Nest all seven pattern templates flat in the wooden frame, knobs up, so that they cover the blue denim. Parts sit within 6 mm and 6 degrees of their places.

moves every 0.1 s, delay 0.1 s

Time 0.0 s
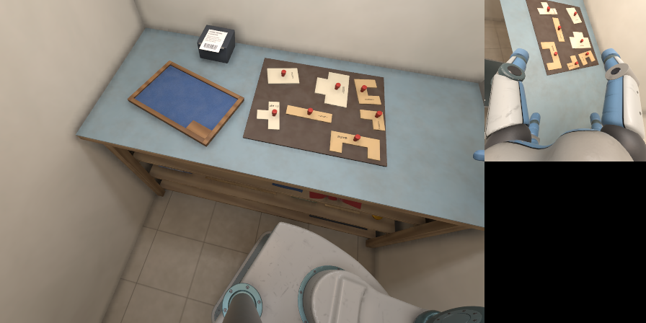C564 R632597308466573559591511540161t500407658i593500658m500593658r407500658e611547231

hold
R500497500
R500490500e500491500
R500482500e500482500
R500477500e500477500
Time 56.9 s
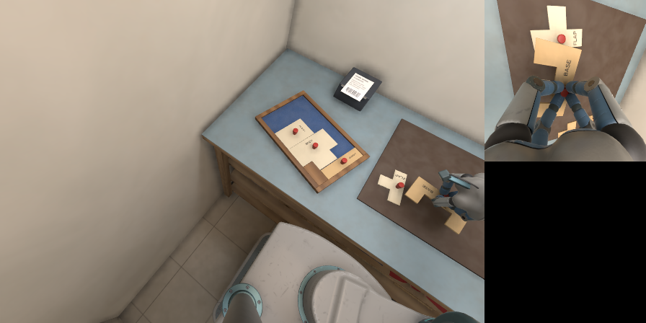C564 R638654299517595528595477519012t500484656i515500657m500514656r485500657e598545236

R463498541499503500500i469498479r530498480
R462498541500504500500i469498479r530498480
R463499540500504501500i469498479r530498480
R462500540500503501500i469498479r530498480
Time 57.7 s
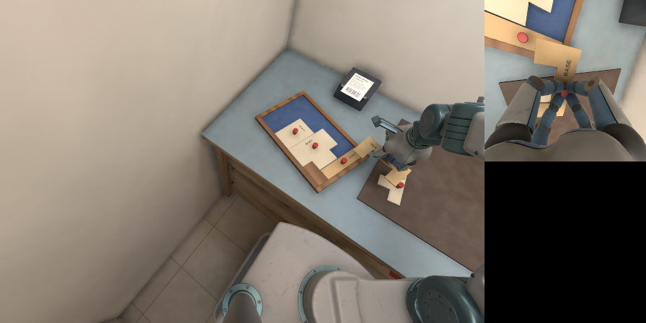C564 R607654333519595524597479510012t500484656i515500657m500514656r485500657e590547261

R463504540500504500500i469498479r530498480
R464506539500503500500i469498479r530498480
R467508536500503501500i469498479r530498480
R471510532500503501500i469498479r530498480
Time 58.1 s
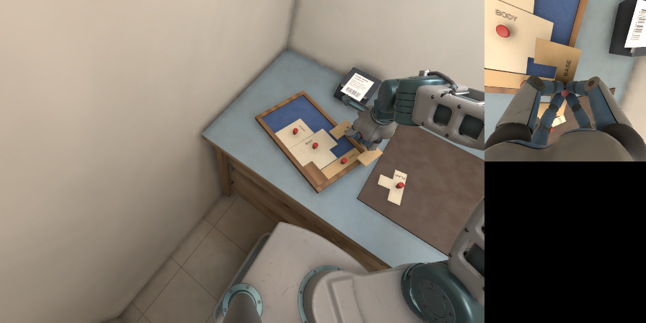C564 R592655350520595523598479505012t500484656i515500657m500514656r485500657e583552277

R477513525500502500500i469498479m500472480r530497480
R482516519501501500500i469497479r530497480
R490517510i469497479r530497480
R497515504i469497479r530497480
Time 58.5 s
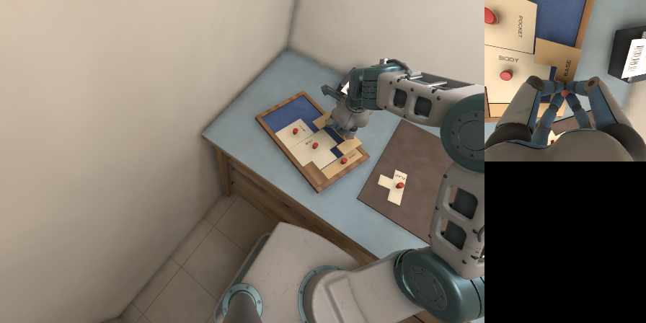C564 R582661362520596521598479501012t500484656i515500657m500514656r485500657e577557290

R500510500500500500500i469497479r530497480
Ri469497479r530497480
Ri469497479r530497480
Ri469497479r530497480
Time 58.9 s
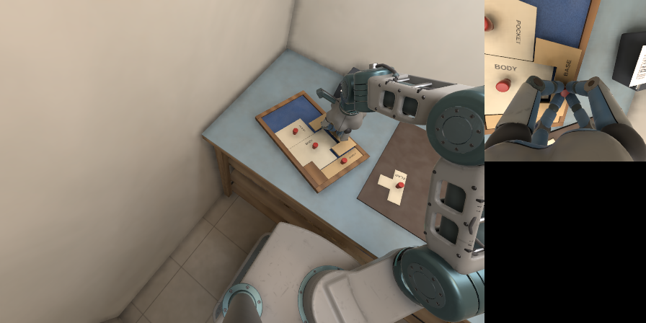C564 R581665363520596522598479501012t500484656i515500657m500514656r485500657e576559292

Ri469497479r530497480
R500502500i469497479r530497480
R500505500499500501500i469497479r530497480
R500506500i469497479r530497480
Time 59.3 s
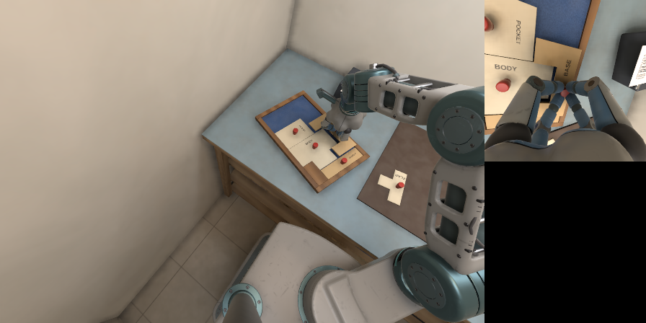C564 R581665363520596522598480501012t500484656i515500657m500514656r485500657e576559293

R500504500499500501500i469497479r530497480
R500503500i469497479r530497480
R500504500i469497479r530497481
R500504500i469497479r530497481
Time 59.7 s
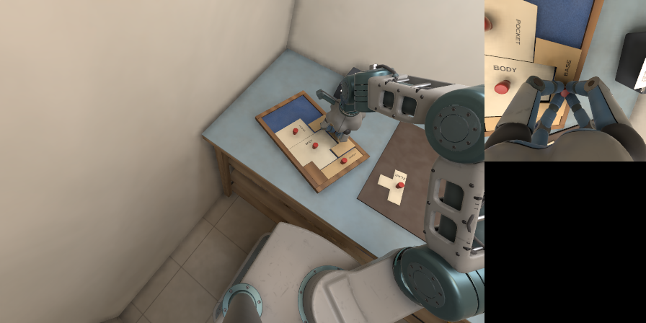C564 R581667363518596520598481501012t500484656i515500657m500514656r485500657e576560294

R500504500i469497479r530497480
R500503499i469497479r530497480
Ri469497479r530497480
R501500499i469497479r530496480
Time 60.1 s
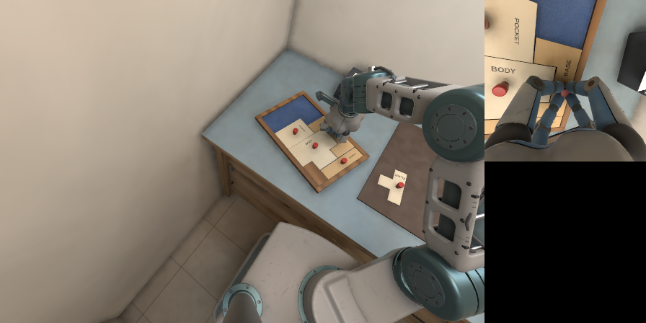C564 R581669363518596520598481501012t500484656i515500657m500514656r485500657e576561294

Ri469497479r530496480
R500500500i469496479r530496480
Ri469496479r530496480
Ri469496479r530496480
Rt500516491i476497485m500478486r523497486
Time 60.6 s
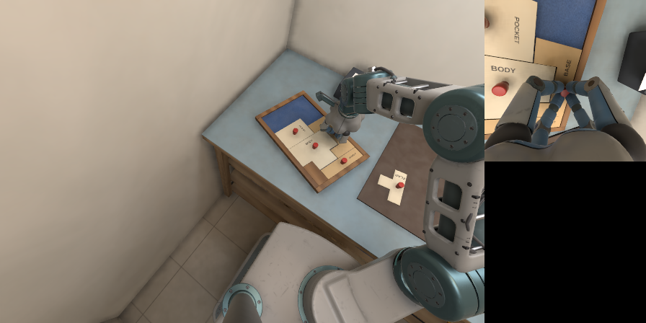C564 R581669363518596520598481501012t500484656i515500657m500514656r485500657e576561294

Rt500505497i492499496m500492496r508499496
Rt500499500i501500500m500501500r499500500
Rt500497500i503500500m500503500r497500500
Rt500495500i505500500m500505500r495500500
Rt500493500i508500500m500508500r492500500
Rt500495501
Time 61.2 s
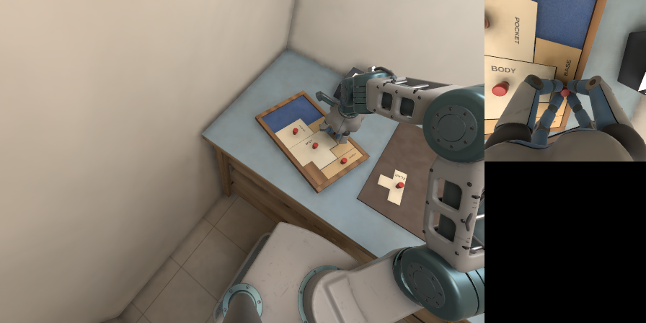C564 R581669363518596520598481501018t500480657i519500657m500517657r481500657e576561294

Ri504500500r496500500
R500498500
R501489499
R503478497501500499500
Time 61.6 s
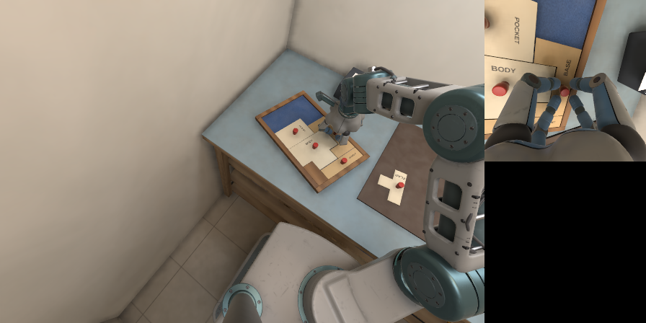C564 R581668363518596520598481501030t500475657i525500657m500524657r475500657e576561294

R514473489503502497500
R526473481506505495500
R536478474507507493500
R542483469507507492500
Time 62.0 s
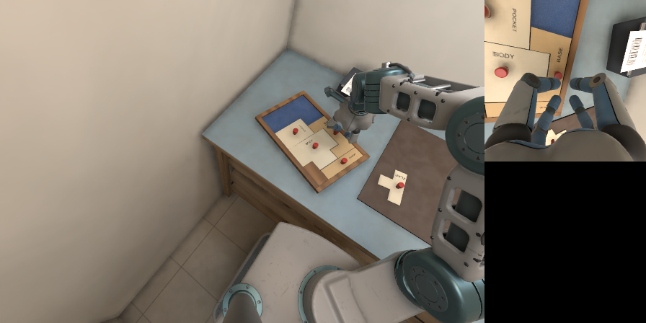C564 R586658358523594524597477497030t500475657i525500657m500524657r475500657e578555285

R545488467506507493500e512491465
R546490467505508493500e512492466
R546492467505508494500
R545495468504508494500
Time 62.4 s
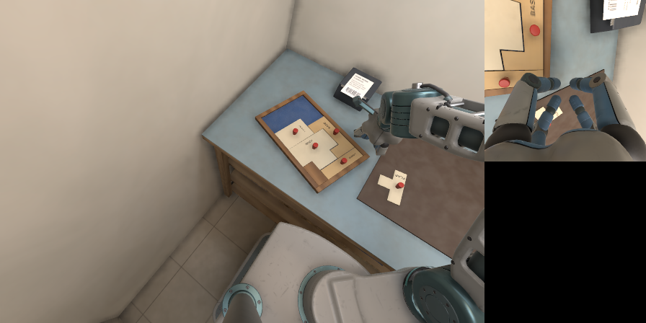C564 R605652345535589530593468484030t500475657i525500657m500524657r475500657e583550271

R546496467503508494500
R546497466502508495500
R547497467502508496500
R547498467501508497500
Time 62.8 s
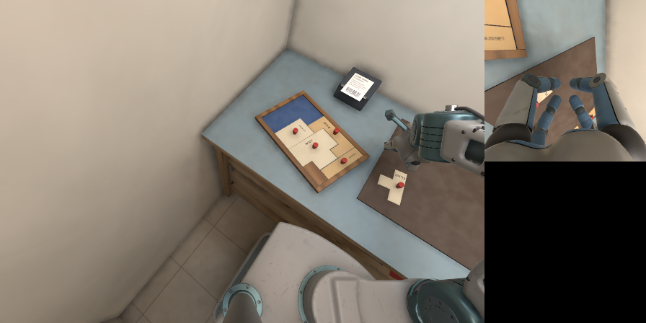C564 R625650331545584530588462472030t500475657i525500657m500524657r475500657e588547260

R547499467501508498500
R547500467500508499500
R547500467500508500500
R547501467500508501500
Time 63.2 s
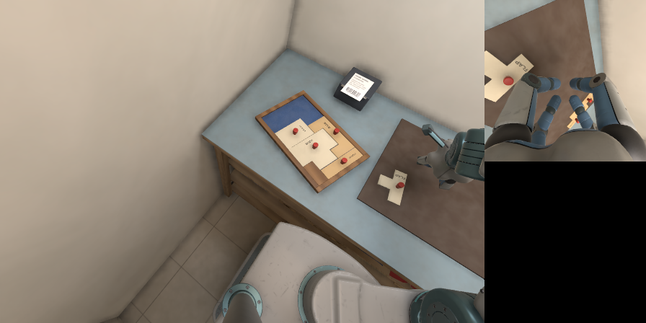C564 R645649317551582525583460462030t500475657i525500657m500524657r475500657e593546253

R547502467499508501500
R547503467498508502500
R547503468499508504500e521507490
R547504467499508505500e522508488
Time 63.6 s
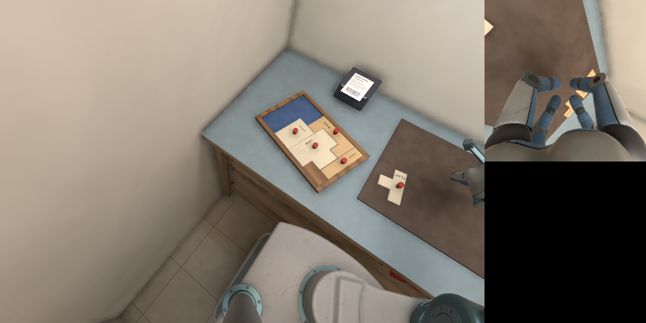C564 R664650303552584518579461453030t500475657i525500657m500524657r475500657e600547248

R547506466498508505500
R546507468498508506500
R545509470498507507500
R543510470499507507500
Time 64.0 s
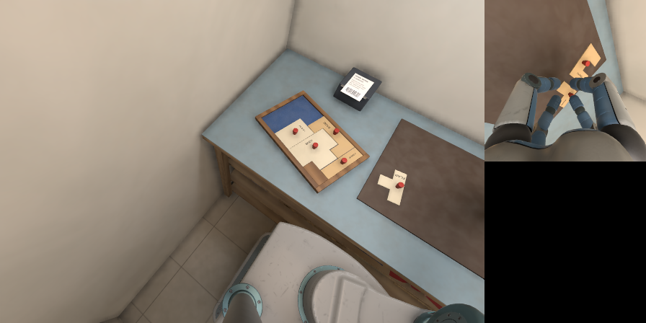C564 R684653288547588510576466445030t500475657i525500657m500524657r475500657e611551245

R538512474499506507500
R531514479499505507500
R522516485499504505500
R515517490500502504500
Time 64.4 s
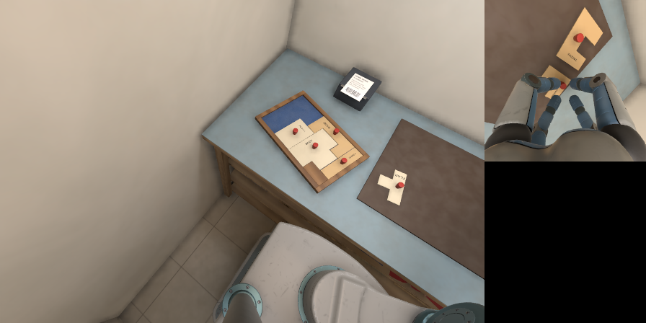C564 R700658277537593505574473439030t500475657i525500657m500524657r475500657e623558244

R507511495500501502500
hold
hold
hold
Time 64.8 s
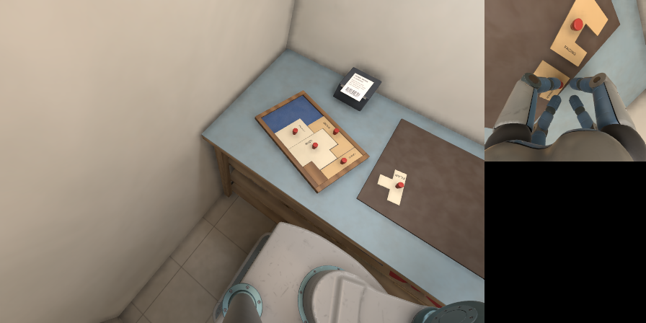C564 R704662274534594504574476437030t500475657i525500657m500524657r475500657e628562245

hold
R500510500
R499519500
R499521500
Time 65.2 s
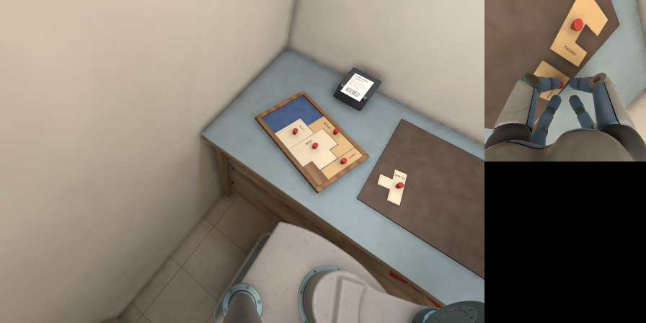C564 R704663274534594504574476437030t500475657i525500657m500524657r475500657e629562245

R500515500
R500508500
R500503500
hold
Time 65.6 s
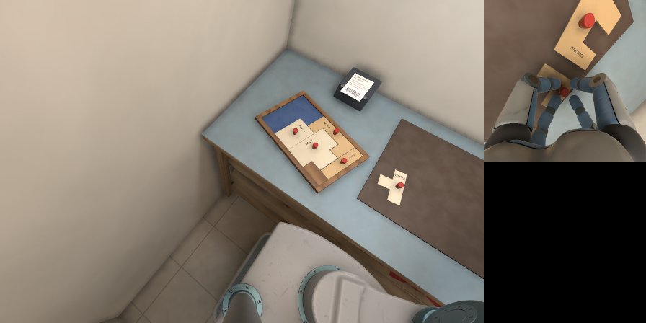C564 R704670274534594504574476437030t500475657i525500657m500524657r475500657e631565246

hold
Rt500505500i495500500m500496500r504500500
hold
Rt500505500i495500500r505500500
Rt500505500i495500500m500496500r505500500
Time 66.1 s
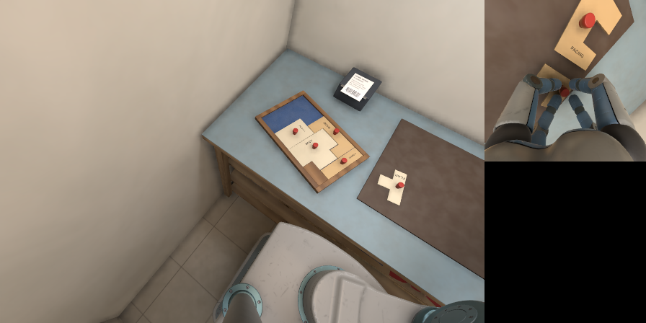C564 R704670274534594504574476437025t500479658i522500657m500522657r478500657e631565246

Rt500505500i495500500m500496500r505500500
Rt500505500i495500500r505500500
Rt500505500i495500500m500496501r505500500
Rt500504498i494500497m500495498r506500497
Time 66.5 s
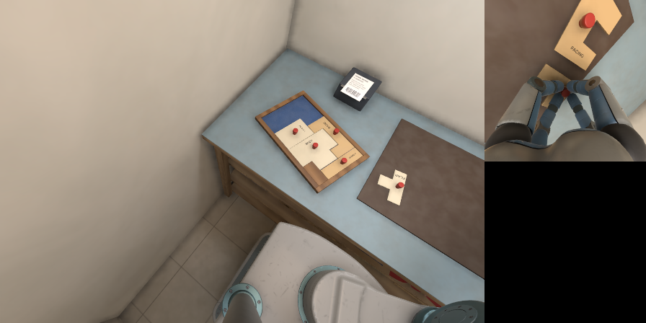C564 R704670274534594504574476437016t500484658i517500658m500519657r482500658e631565246

Rt500512493i482500489m500482490r518500489
Rt500519487i471500480m500472481r529500480
R500497500t500521487i469500478m500470479r531500479e498501497
R500489500t500520488i470500479r530500480
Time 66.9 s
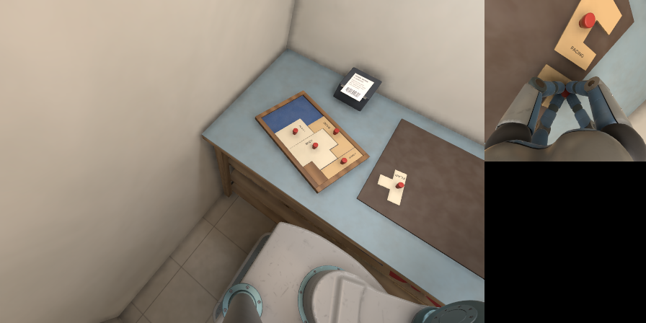C564 R704670274534594504574476437012t500486657i515500657m500516657r484500657e631565246

R500483500t500519488m500471480
R500479500
R500483500
hold
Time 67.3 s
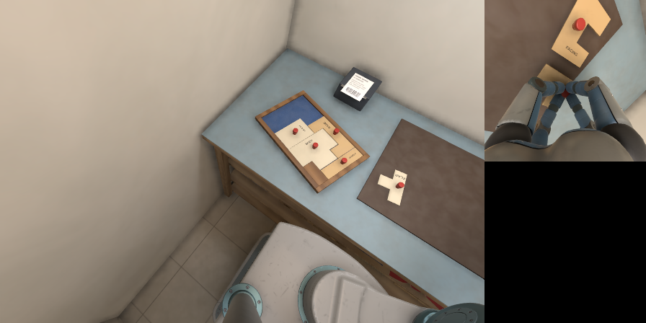C564 R704663274534594504574476437011t500486656i515500657m500516656r484500657e628562245

R500499500
hold
hold
R488495507500495500500
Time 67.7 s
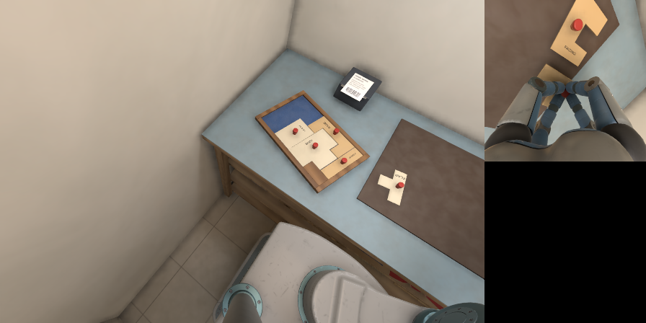C564 R704662274534594504574476437011t500486656i515500657m500516656r484500657e628561244

R475491515500489500500
R464489520500484500500
R459492523499482500500
R457494525499481501500
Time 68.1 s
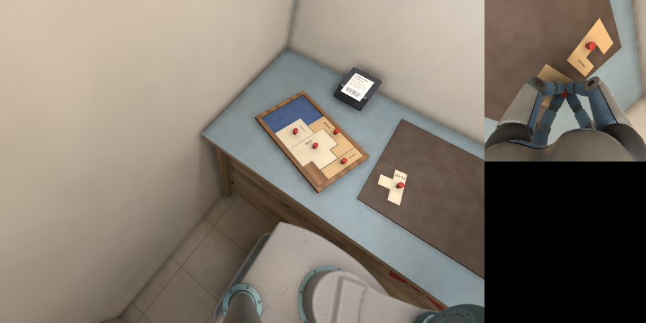C564 R692658281533594509583475451011t500486656i515500657m500516656r484500657e622557244

R455495525500481501500
R455496525500481501500
R456496525500481501500e481493496
R456497526500480501500
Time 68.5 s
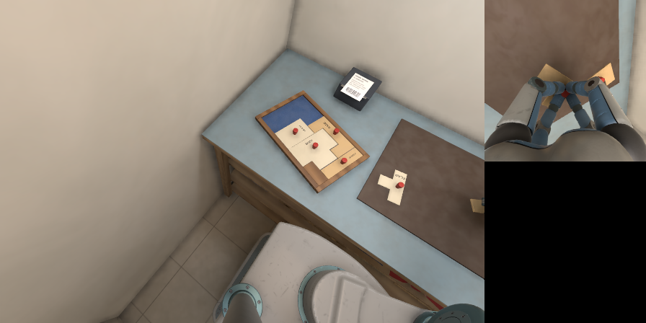C564 R674656292529594517594475476011t500486656i515500657m500516656r484500657e613551243

R456497524500480501500
R456497525499480500500
R456498526499481500500
R455498525500481501500
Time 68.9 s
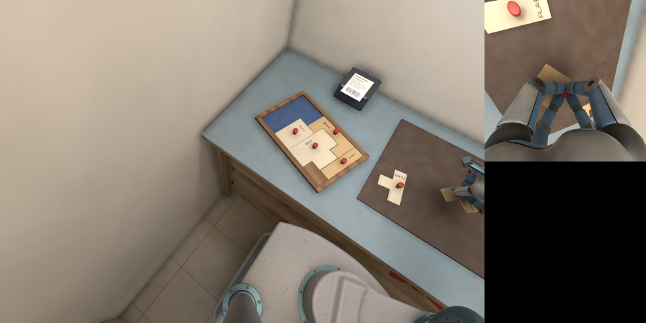C564 R655655303523594524597475504011t500486656i515500657m500516656r484500657e605549243

R456498525500481501500t500518489
R456498526500480501500
R456499526499480500500
R456498525499481500500
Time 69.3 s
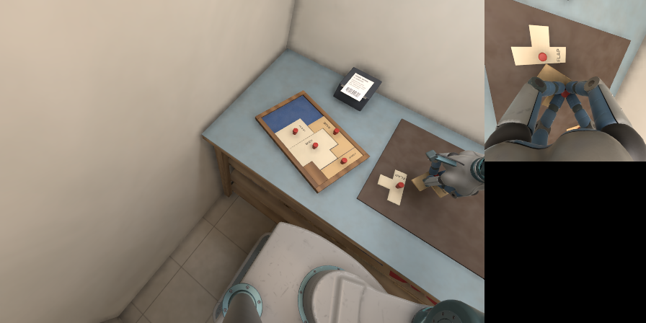C564 R636654314515594530592476531011t500486656i515500657m500516656r484500657e600547245

R456498525500481501500
R456499525500480501500
R456500526500480500500
R456499526500481500500e493504514
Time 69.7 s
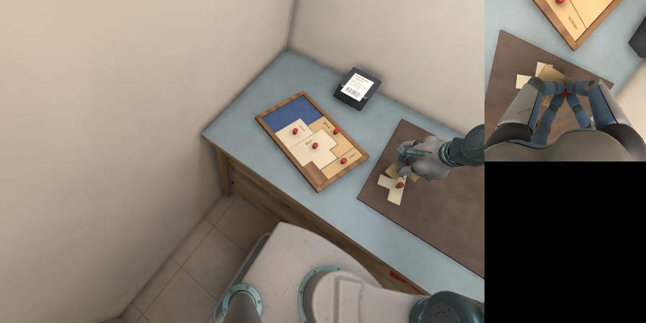C564 R615653326505595532577476559011t500486656i515500657m500516656r484500657e596546251

R456499526500481500500
R457500524500481500500
R456500526500480500500
R456500526500480500500
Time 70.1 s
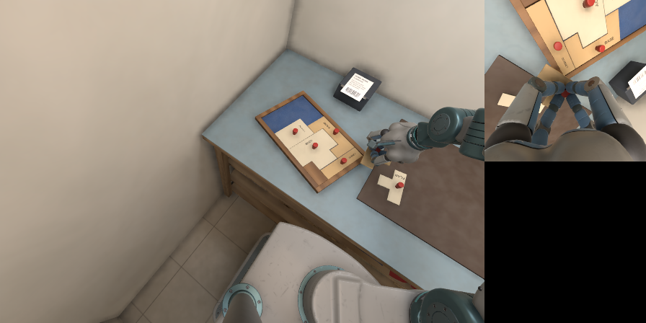C564 R598653335498595532560476576011t500486656i515500657m500516656r484500657e593548256

R456500526500481500500
R456501526500481500500
R456501526500481501500
R456501525500481501500
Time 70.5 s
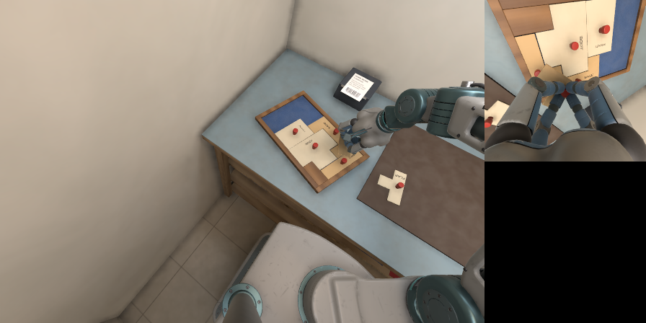C564 R579654346489595530536476590011t500486656i515500657m500516656r484500657e590550267

R456502525500480500500
R456502526501480500500t500518490i471501480m500470479r530501479
R456502526500481500500e486513529
R457503526500481500500e485516531
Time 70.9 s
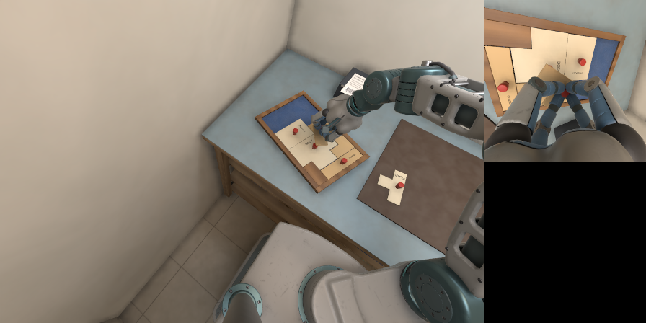C564 R561654357481595525509476597011t500486656i515500657m500516656r484500657e585553279

R456504526501481500500
R456505526501481500500
R456505525500481500500
R460507524500482500500
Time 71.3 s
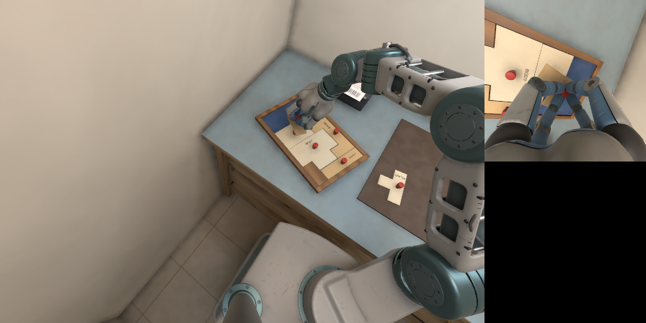C564 R542656368475595519482476595011t500486656i515500657m500516656r484500657e577559293

R464509522501484500500
R469511518501487500500
R476513514501490500500
R486516508501494500500
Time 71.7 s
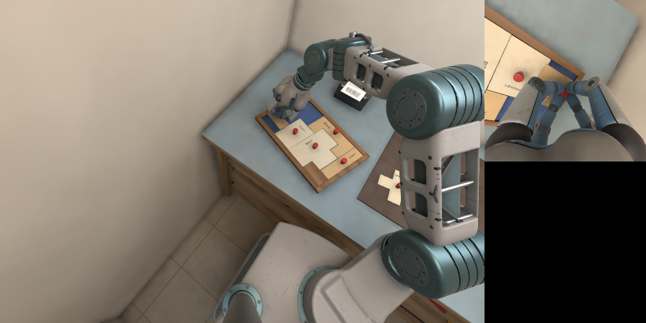C564 R526660377472595512460477588011t500486656i515500657m500516656r484500657e568568309

R495516503
R500510500
hold
hold
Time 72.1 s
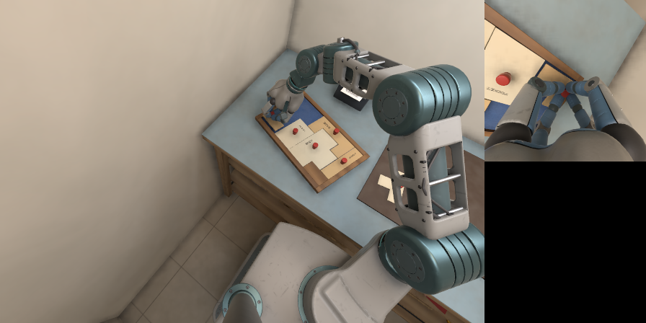C564 R525665378471595512458476587011t500486656i515500657m500516656r484500657e567570311

hold
R500504500
R500507501
R500506501
R500503500
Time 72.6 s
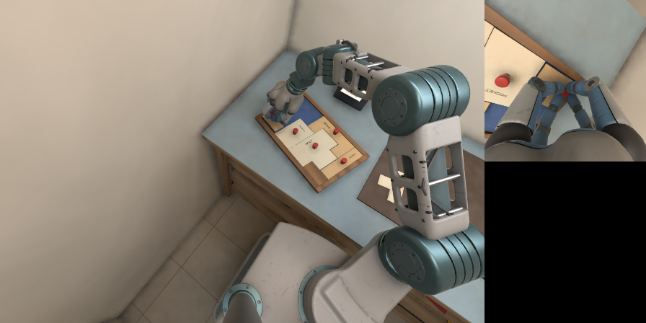C564 R525666378471595512458476587011t500486656i515500657m500516656r484500657e566571311

R500503499
R500504499
R500505500
R500504500
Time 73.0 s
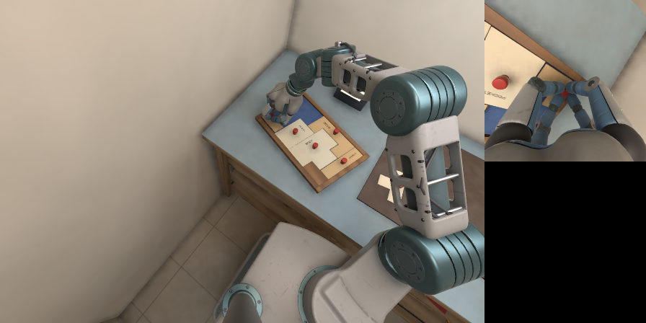C564 R525668378471595512458476588011t500486656i515500657m500516656r484500657e566572312

R499502500
R498500500
R497500500
hold
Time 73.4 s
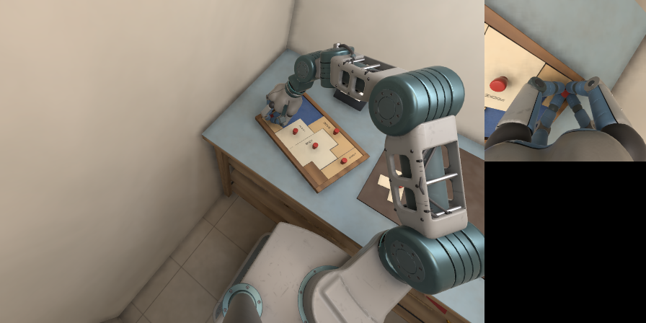C564 R524669378471595512458476588011t500486656i515500657m500516656r484500657e566572312

hold
R500500500499500500500
hold
hold
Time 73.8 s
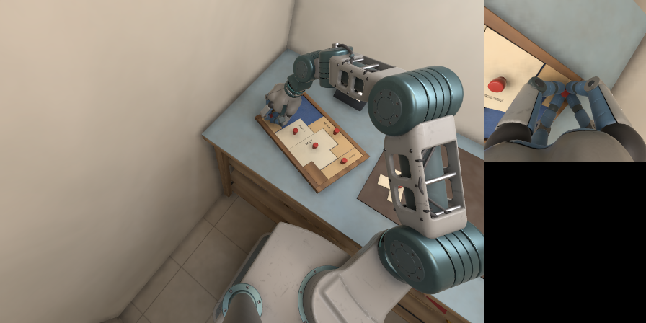C564 R524669378471595512458476588011t500486656i515500657m500516656r484500657e566572312

hold
Rt500509495i484500491m500484491r516500491
Rt500500499i501500500m500501500r501500500
Rt500498500i502500500m500502500r498500500
Rt500496500i504500500m500504500r496500500
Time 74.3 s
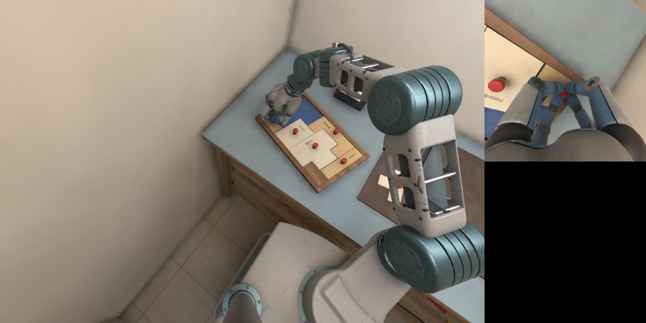C564 R524669378471595512458477588013t500485657i516500657m500517657r484500657e566572312

Rt500492501i507500500m500507500r493500500
Rt500492501i507500500m500508500r492500500
Rm500504500r495500500
Rt500498500r498500500
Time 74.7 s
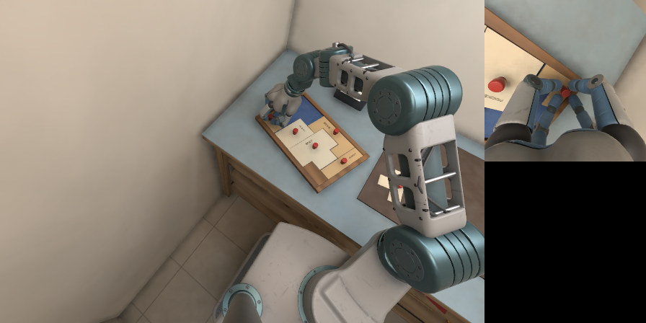C564 R524669378471595512458477588027t500478657i522500657m500524657r477500657e566572312

R501494500e502501498
R501484500m500499501
R507475496501501502500
R518471488503503506500
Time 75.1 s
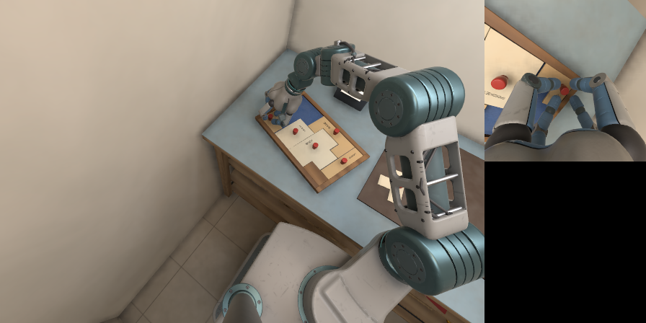C564 R524666378471595512458477588031t500476657i525500657m500525657r475500657e566572311

R530473480504506509500
R540478474504507510500
R544485471504508510500
R546489470503508509500
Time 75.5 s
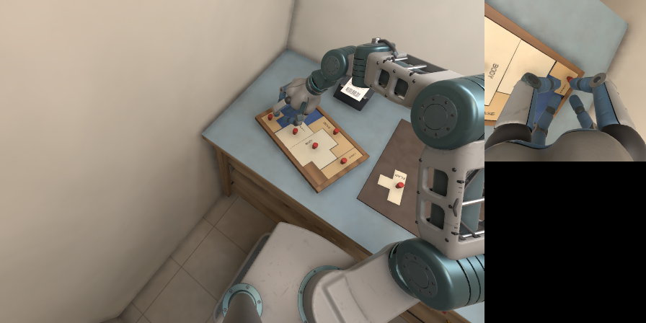C564 R537654370461590520469467589030t500476657i525500657m500524658r475500657e581561294

R546491469503508508500
R546494469503508507500
R546496469502508505500
R547497469501508504500e522493462
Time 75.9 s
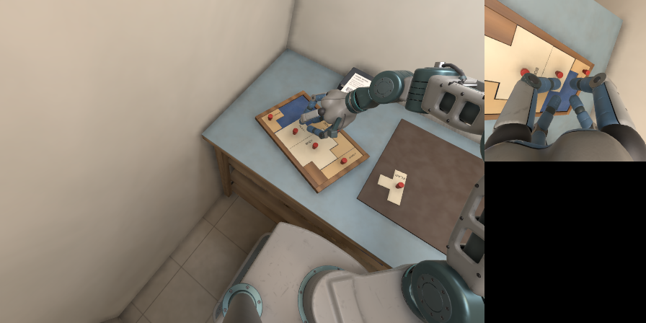C564 R554650358455585529483460590030t500476657i525500657m500524658r475500657e590556281

R546498469501509503500e520497466
R546499469500509502500
R546500469499508501500
R546502470498508500500
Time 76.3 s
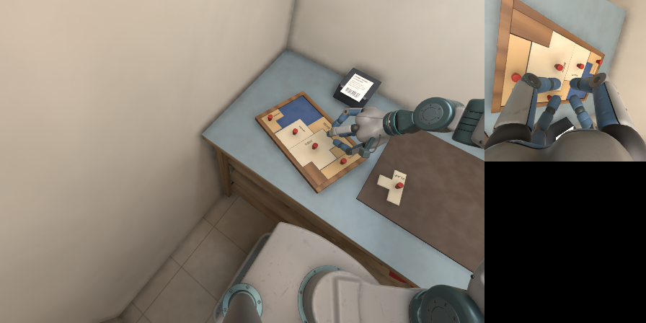C564 R573650345456582537497457590030t500476657i525500657m500524658r475500657e598554266

R546503470497508499500
R545503470496509497500
R545505470495509496500
R545507470495509496500
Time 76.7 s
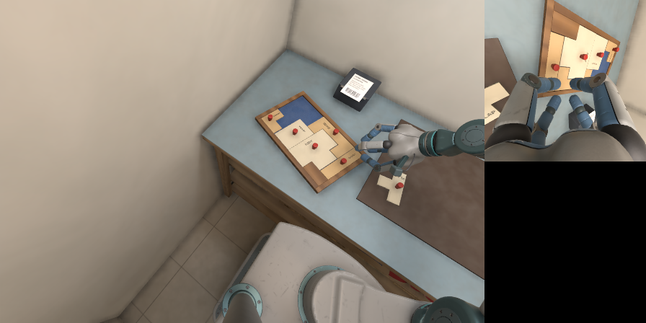C564 R593651332462584539507460592030t500476657i525500657m500524658r475500657e603552255

R545509471494508495500
R542510473493508495500e505502485
R537512476492507495500
R531515479492506495500
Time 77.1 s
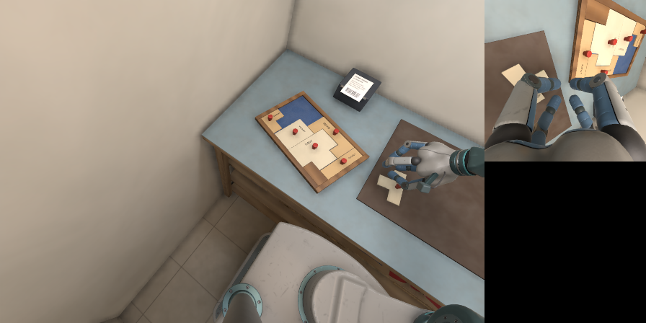C564 R612654320472589536516467593030t500476657i525500657m500524658r475500657e606551247

R524517485493505495500
R516518490495503496500
R509514494497502498500
R503508498
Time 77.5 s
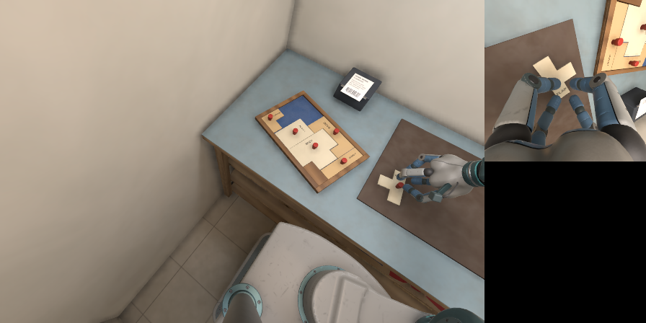C564 R623660313480593529521475594030t500476657i525500657m500524658r475500657e609553248

hold
R499500500500500499500
hold
hold
